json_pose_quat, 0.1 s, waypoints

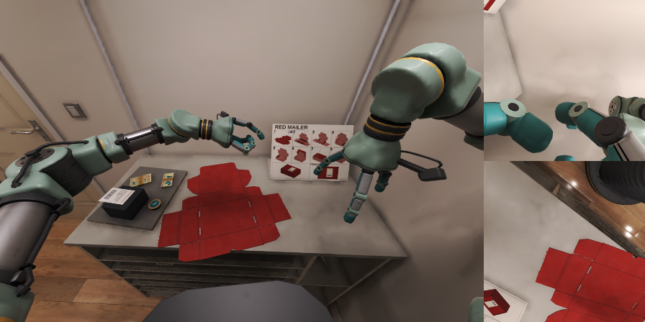R 353 -285 342, 0 0 -100, 0 100 0, 142, tips 0 -82 147, 71 41 147, -71 41 147. L 554 -103 381, -1 -98 -19, 31 -19 93, 9, tips 0 0 147, 17 -9 109, -17 -9 109. Base. Camera 113 -9 634, 79 -7 -61, -9 -100 0
{"right": {"position": [0.353, -0.285, 0.342], "rotation": [0.000, 0.000, -1.000, -0.001], "gripper": 0.142, "thumb": [0.000, -0.082, 0.147], "index": [0.071, 0.041, 0.147], "middle": [-0.071, 0.041, 0.147]}, "left": {"position": [0.554, -0.103, 0.381], "rotation": [0.627, 0.764, 0.116, -0.102], "gripper": 0.009, "thumb": [0.000, 0.000, 0.147], "index": [0.017, -0.009, 0.109], "middle": [-0.017, -0.009, 0.109]}, "base": [0.000, 0.000, 0.000]}

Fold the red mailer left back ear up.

{"right": {"position": [0.352, -0.284, 0.343], "rotation": [0.000, 0.000, -1.000, 0.000]}, "left": {"position": [0.609, -0.086, 0.387], "rotation": [0.705, 0.646, 0.274, -0.106], "gripper": 0.010, "thumb": [0.000, 0.001, 0.147], "index": [0.016, -0.009, 0.109]}, "base": [0.000, -0.001, 0.000]}
